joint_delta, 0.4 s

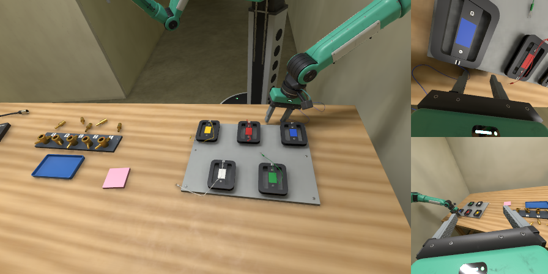R joints 25 29 8 114 -85 77 -26, 575 -231 405, 40 90 -16, 90 -42 -15, 110. L joints 50 79 -85 106 -104 44 -104, 471 451 26, 20 -19 -96, 71 -65 28, 52. Torso joints 717. Camera 1005 723 586, -40 -55 -74, -71 70 -13

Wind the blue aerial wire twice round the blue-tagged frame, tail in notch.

L503486500489552536306471
